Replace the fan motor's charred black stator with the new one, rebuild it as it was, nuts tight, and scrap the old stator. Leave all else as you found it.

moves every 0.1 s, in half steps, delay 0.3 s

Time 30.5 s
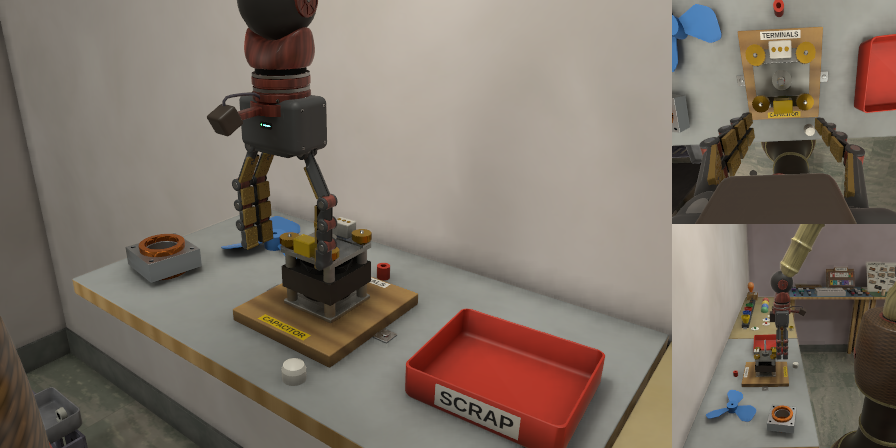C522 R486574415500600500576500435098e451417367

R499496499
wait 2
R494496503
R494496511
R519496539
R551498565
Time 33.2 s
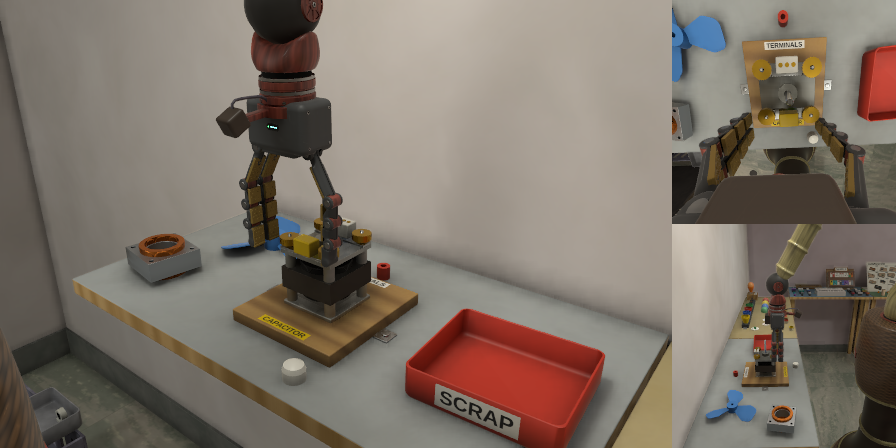C522 R490575421500600499576499435101e453421372

R559492547
R534494499
R490496447
R450492421
R425494406
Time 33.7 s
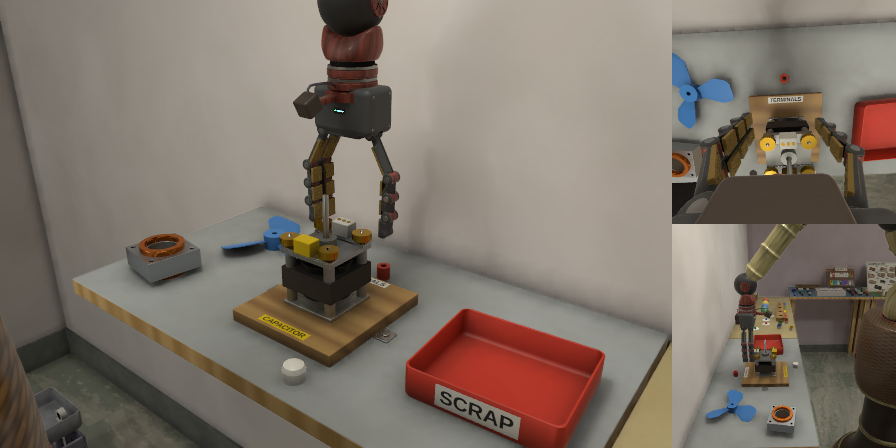C522 R507575442500600499576500435098e462432381

R423492400
R427494402
R431496414
R443500449
R464498493
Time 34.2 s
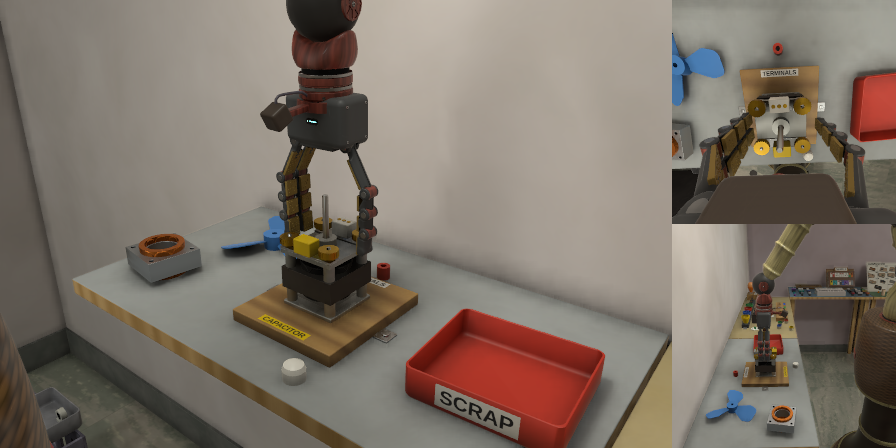C522 R497575426501600501576500435099e457423372

R508498544
R549498575
R572500586
R577496594
R572498589
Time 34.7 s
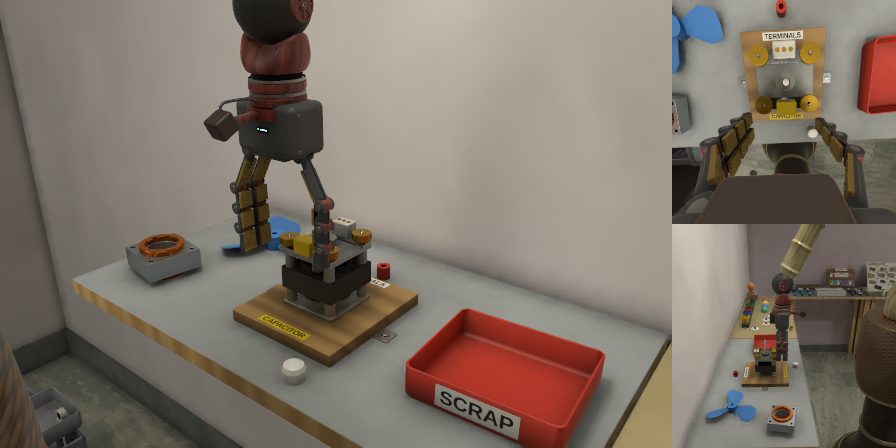C522 R487574418501600501576500435098e452419369

R568494576
R559492547
R534494499
R490496447
R451492423
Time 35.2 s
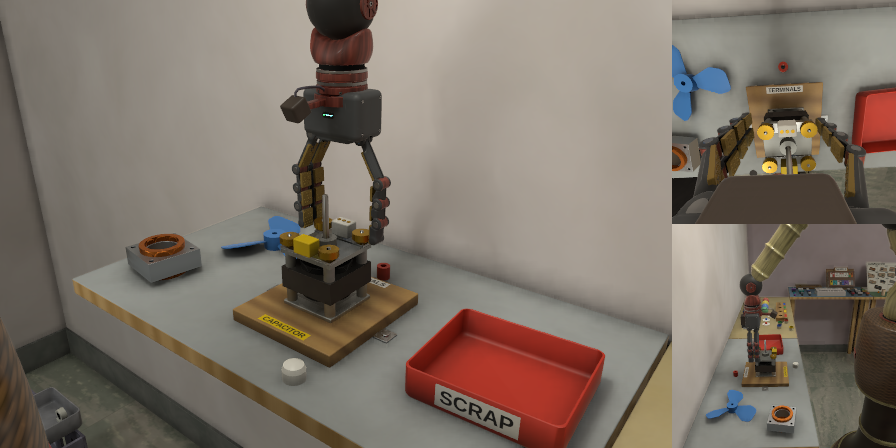C522 R505575439500600499576499435098e461431380

R425494406
R423494400
R427496402
R429496413
R443496449
